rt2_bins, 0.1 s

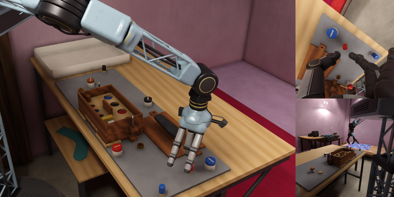R 867 -47 122, -2 0 -100, -29 -96 0, 24, tips 0 -25 176, 30 125 157, 0 23 178, -30 125 157. Camera 889 -1025 891, -16 85 -51, 98 20 2

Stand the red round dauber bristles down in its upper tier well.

0 128 128 124 128 128 128 214 128 128 128 128 128 128 128 128 128 128 128 128
